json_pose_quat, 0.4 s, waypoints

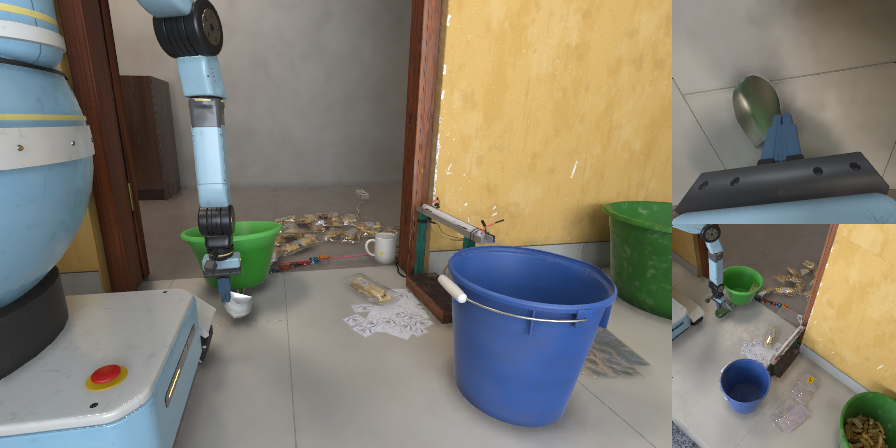R 343 406 61, 1 3 -100, -100 -3 -2, 1. Camera 494 -542 534, 16 95 -28, 99 -17 0
{"arm": {"position": [0.343, 0.406, 0.061], "rotation": [0.016, -0.718, 0.696, 0.005], "gripper": 0.001}}

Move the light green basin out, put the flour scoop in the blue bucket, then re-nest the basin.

{"arm": {"position": [0.393, 0.395, 0.064], "rotation": [0.016, -0.717, 0.697, 0.005], "gripper": 0.000}}
